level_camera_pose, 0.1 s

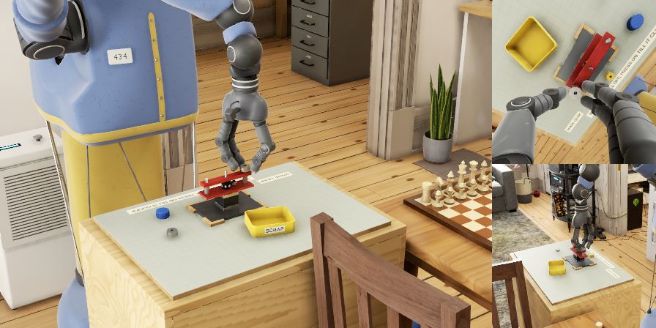R -12 773 1746, -1 100 -1, -86 0 51, 25, tips 0 -24 177, 15 23 179, -15 23 178. Camera 894, -1 41 91, 100 1 0
R497693686499600499414500551025t500500500i500500500m500500500

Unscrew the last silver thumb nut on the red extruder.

R497693686499600500443500582025
